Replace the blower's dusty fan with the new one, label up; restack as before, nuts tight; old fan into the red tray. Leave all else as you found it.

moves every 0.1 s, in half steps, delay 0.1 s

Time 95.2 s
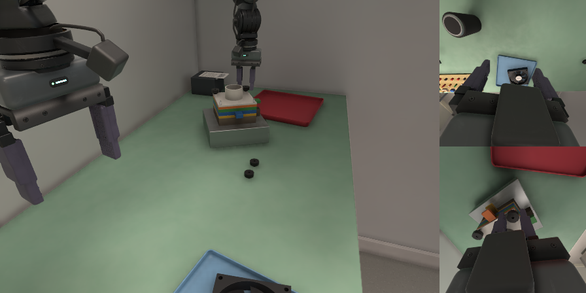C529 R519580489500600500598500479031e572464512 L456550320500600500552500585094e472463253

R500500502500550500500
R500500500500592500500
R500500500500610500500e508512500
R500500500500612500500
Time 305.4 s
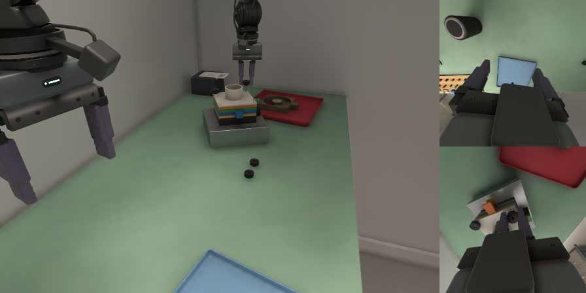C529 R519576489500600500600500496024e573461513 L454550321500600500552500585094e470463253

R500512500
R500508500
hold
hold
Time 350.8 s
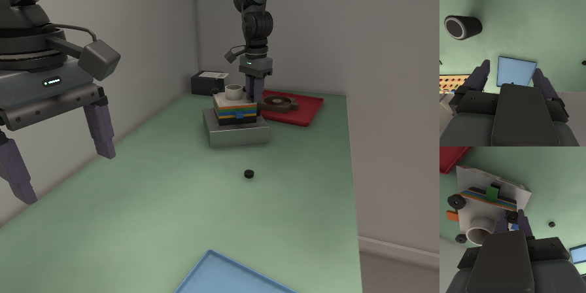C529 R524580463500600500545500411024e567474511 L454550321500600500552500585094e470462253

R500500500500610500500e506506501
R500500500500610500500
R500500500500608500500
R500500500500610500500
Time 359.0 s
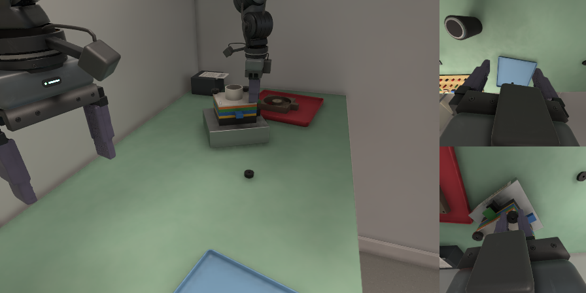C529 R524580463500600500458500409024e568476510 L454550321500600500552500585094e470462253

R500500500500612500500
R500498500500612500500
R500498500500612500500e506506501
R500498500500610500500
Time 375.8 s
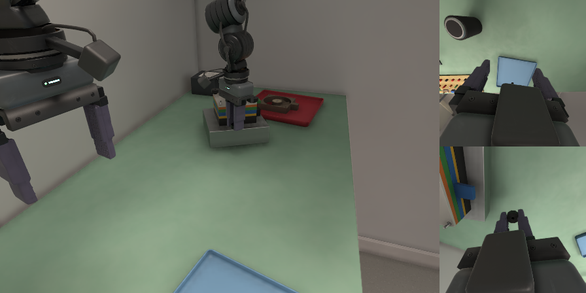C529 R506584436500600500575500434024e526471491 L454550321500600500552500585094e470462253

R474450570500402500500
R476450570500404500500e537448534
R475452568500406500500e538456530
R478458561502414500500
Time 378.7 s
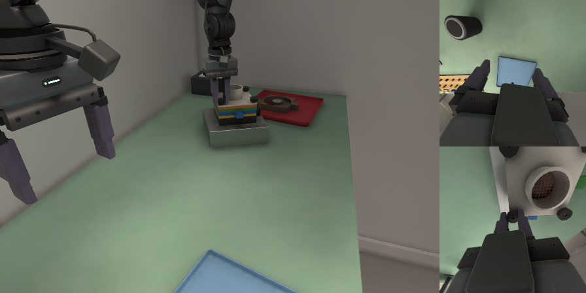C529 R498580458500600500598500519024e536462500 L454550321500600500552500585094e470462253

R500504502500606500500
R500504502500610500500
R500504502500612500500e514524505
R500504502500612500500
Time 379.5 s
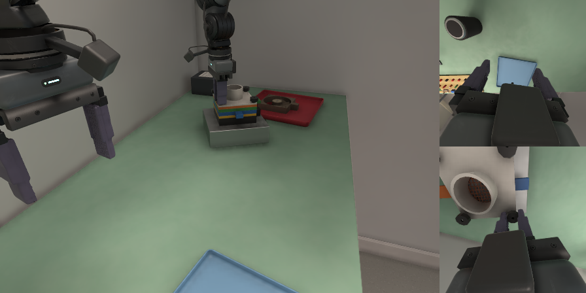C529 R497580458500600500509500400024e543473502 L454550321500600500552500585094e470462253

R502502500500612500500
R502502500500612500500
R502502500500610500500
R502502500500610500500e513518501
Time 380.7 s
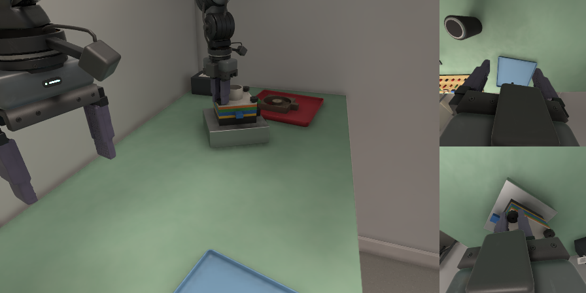C529 R498580458500600500437500577024e549484502 L454551321500600500552500585094e470462253

R500502498500610500500e500500500
R500502500500610500500e498494500
R500502500500610500500
R498502500500602500500
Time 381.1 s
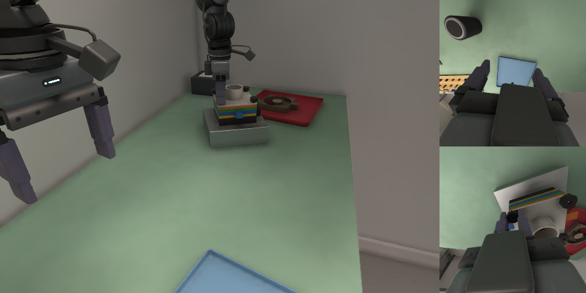C529 R498580458500600500516500599024e550485502 L454550321500600500552500585094e470462253

R498502500500564500500
hold
hold
hold
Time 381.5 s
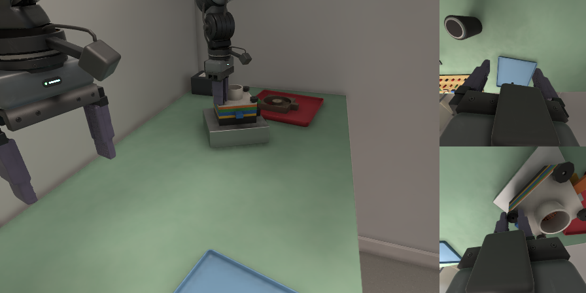C529 R498580458500600500543500590024e550486502 L454550321500600500552500585094e470462253

R500500500500500500500
hold
hold
hold
R500500500500500500510
R500500500500500500508
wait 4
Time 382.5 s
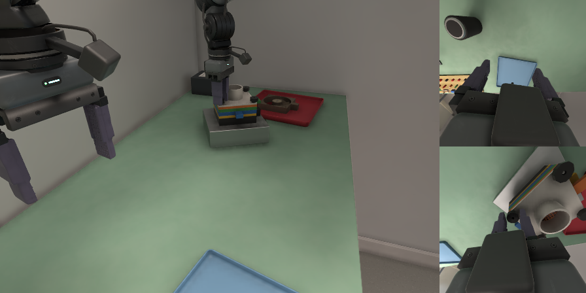C529 R498580458500600500543500590032e550486502 L454550321500600500552500585094e470462253

R500500500500482500500
R498502500500438500500e487472505
R498502500500404502500
R499498502500392502500e486470503
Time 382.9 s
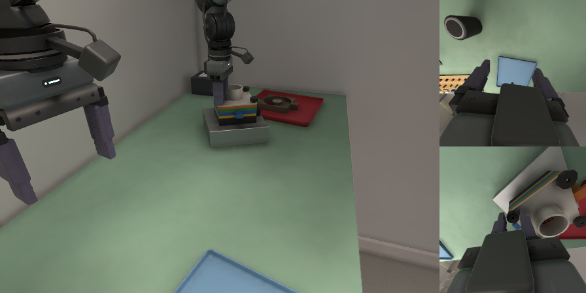C529 R498580458500600500513500599032e548482502 L454550321500600500552500585094e470462253

R502500500500390500500
R500500500500390500500
R500500500500392500500
R500500500502390500500
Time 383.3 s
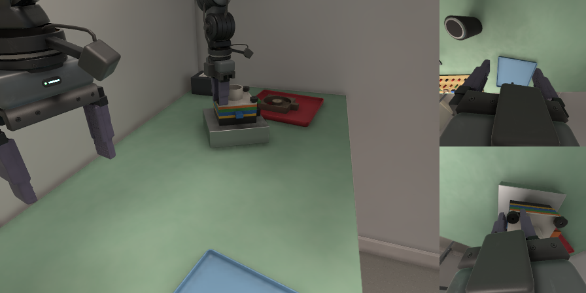C529 R498580458500600500435500576032e546478503 L454550321500600500552500585094e470462253

R500500500500390500500
R501500498500390500500
R500500500500390500500
R498500499500390500500e485478497
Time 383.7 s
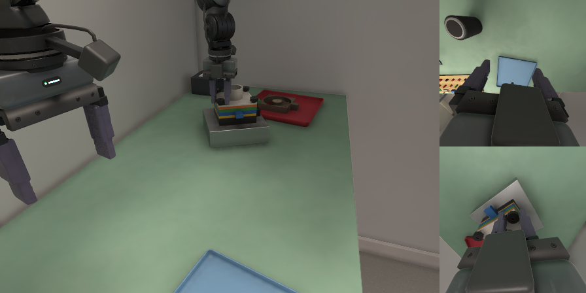C529 R498580458500600500400500501032e544475502 L454550321500600500552500585094e470462253

R500500500500390500500
R502500500500390500500
R500500500500390500500e485472497
R498498500500390500500
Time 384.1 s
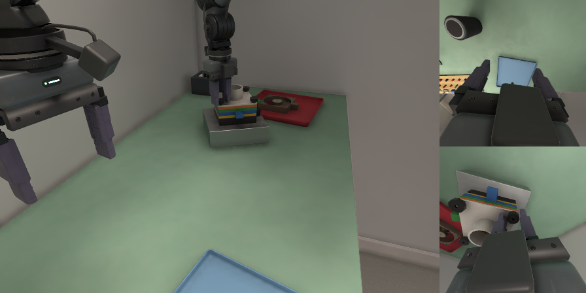C529 R498580458500600500441500419032e540469502 L454550321500600500552500585094e470462253

R500500502500390500500
R502500500500390500500
R500500500500390502500
R500500500500390502500e498496499
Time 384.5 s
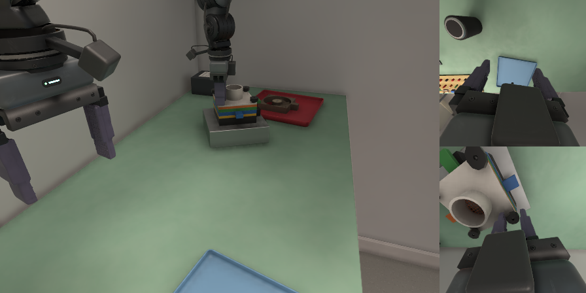C529 R498580458500600500511500401032e537464500 L454550321500600500552500585094e470462253

R500500500500390500500
R502500500500390498500e502504501
R498498500500390500500
R500502500500390500500e502502501
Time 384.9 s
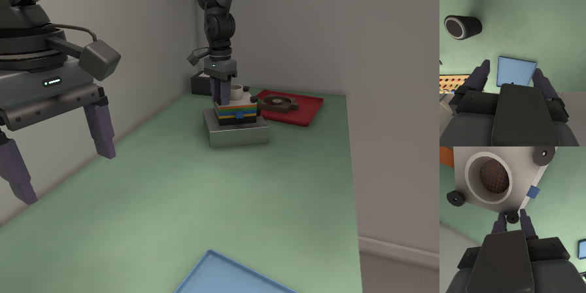C529 R498580458500600500582500442032e537464500 L454550321500600500552500585094e470462253

R498500500500390500500e500500500
R502500500500392500500
R500500500500408500500
R500500500500450500500
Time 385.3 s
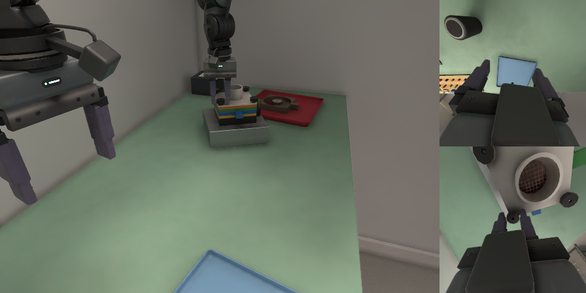C529 R498580458500600500598500521032e536462500 L454550321500600500552500585094e470462253

hold
hold
hold
R500500500500500500486
hold
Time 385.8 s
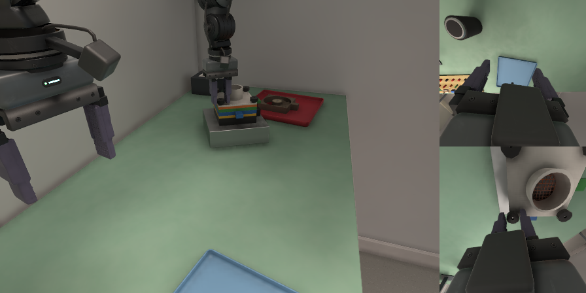C529 R498580458500600500594500534032e536462500 L454550321500600500552500585094e470462253

hold
hold
hold
hold
R500500500500518500500
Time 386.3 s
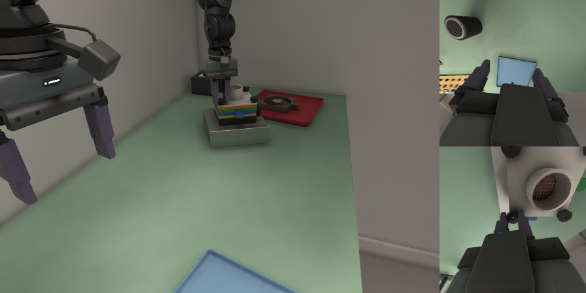C529 R498580458500600500594500534024e536462500 L454550321500600500552500585094e470462253

R500500500500560500490
R500500500500596500500
R500500500500608500500
R500500500500610500500
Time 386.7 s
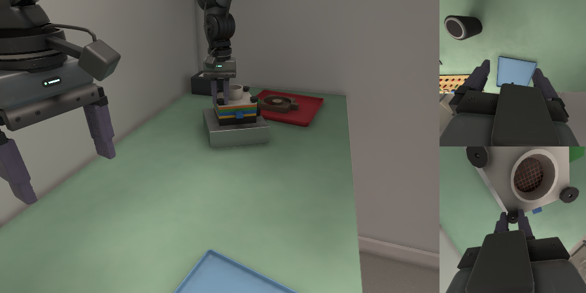C529 R498580458500600500596500472024e539467501 L454550321500600500552500585094e470462253

R500500500500610500500
R500500500500610500500e516520506
R500500500500610500500
R500500500500610500500
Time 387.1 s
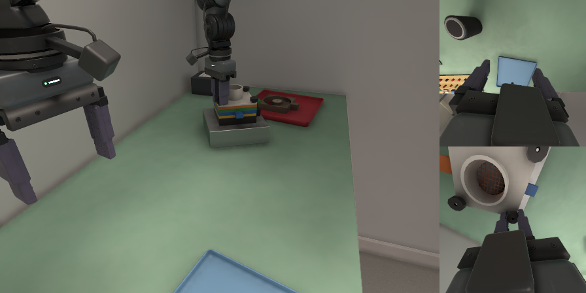C529 R498580458500600500542500409024e542472502 L454550321500600500552500585094e470462253

R500500500500610500500
R500500500500610500500e513518503
R500500500500610500500
R500500500500610500500
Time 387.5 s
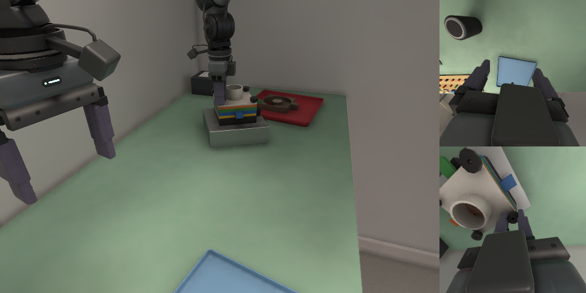C529 R498580458500600500451500413024e545477502 L454550321500600500552500585094e470462253

R500500500500610500500e513516503
R500500500500610500500
R500500500500610500500
R500500500500610500500
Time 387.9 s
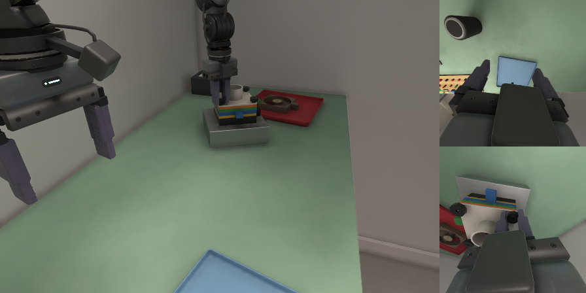C529 R498580458500600500405500469024e547482502 L454550321500600500552500585094e470462253

R500500500500610500500e510514500
R500498500500610500500
R500498500500610500500e502500501
R500498500500610500500e500496502
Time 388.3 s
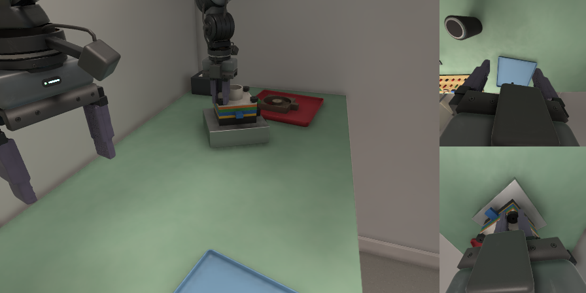C529 R498580458500600500420500559024e549484502 L454550321500600500552500585094e470462253

R500498500500610500500
R500498500500608500500e500498502
R500498500500610500500e497490503
R500498500500610500500
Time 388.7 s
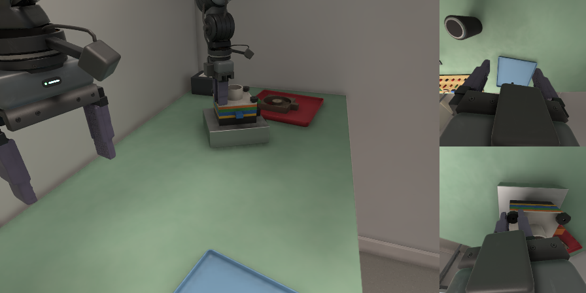C529 R498580458500600500481500598024e549484502 L454550321500600500552500585094e470462253

R500498500500610500500
R500498500500592500500
R500498500500548500500
R500498500500514500500
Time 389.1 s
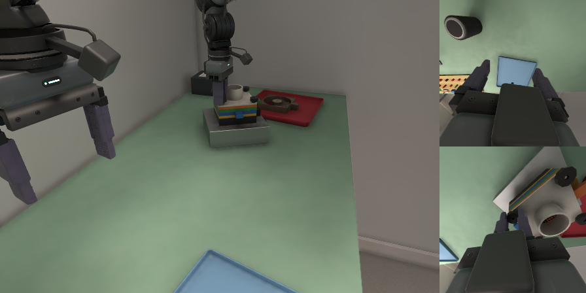C529 R498580458500600500543500590024e551487502 L454550321500600500552500585094e470462253

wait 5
R500496500
hold
hold
R500496500500500500510
R500496500500500500508
hold
hold
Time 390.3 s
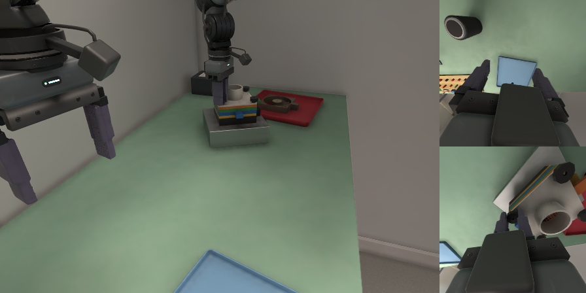C529 R498580458500600500543500590034e551487502 L454550321500600500552500585094e470462253

R500500500500482500500e492486502
R500502500500438500500e483468504
R500500500500402500500
R502500500500392500500e486472503
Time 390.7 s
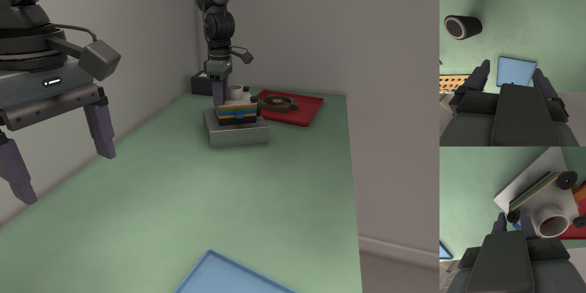C529 R497580458500600500502500600032e548482502 L454550321500600500552500585094e470462253

R502500500500390500500
R500500502500388500500
R500500500500388500500
R500500500500388500500e488476501
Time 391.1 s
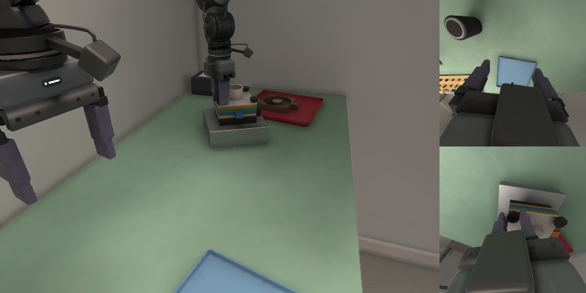C529 R498580458500600500426500567032e546478503 L454550321500600500552500585094e470462253

R500500500500390500500e492484500
R500500500500390500500
R500500498500388500500
R498498500500388502500
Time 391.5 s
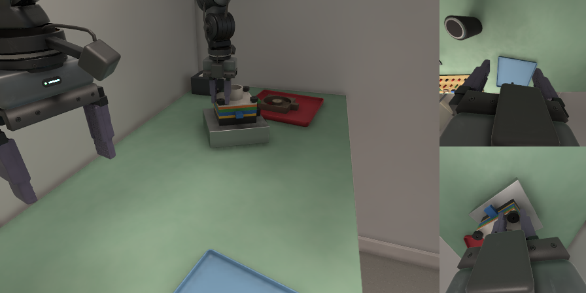C529 R498580458500600500401500488032e544474502 L454550321500600500552500585094e470462253

R500498500500388500500e488472501
R502500500500388500500
R498500500500390500500
R500500500500390500500e485474496
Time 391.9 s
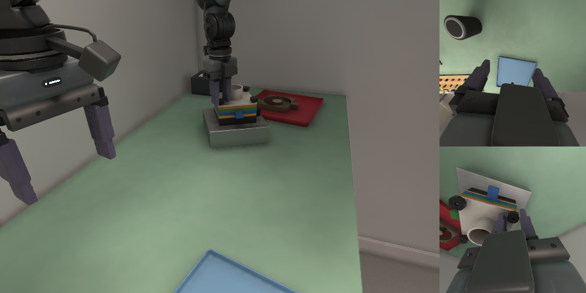C529 R498580458500600500436500423032e540469502 L454550321500600500552500585094e470462253

R500500500500390500500
R500500500500388500500
R500500500500388500500
R500500502500388500500e500500500
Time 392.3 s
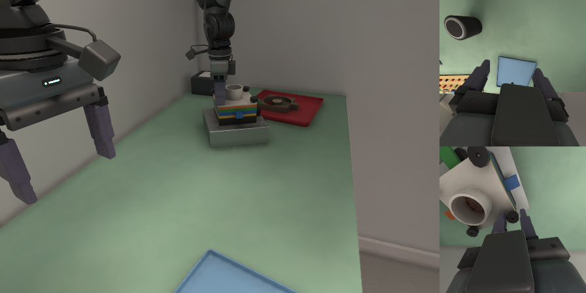C529 R498580458500600500516500401032e537464500 L454550321500600500552500585094e470462253

R500500500500388500500
R502500500500390500500e502502501
R498498500500408502500
R502502500500450500500
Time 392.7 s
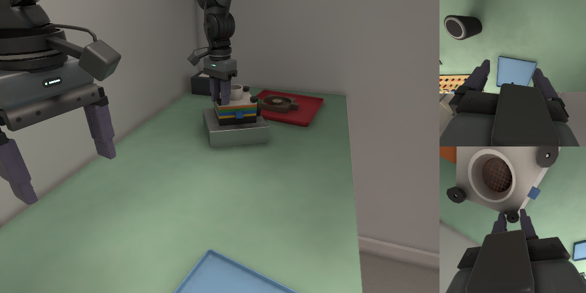C529 R498580458500600500584500445032e537464500 L454550321500600500552500585094e470462253

R500500500e502502501
hold
R500500502500500500500
R500500500
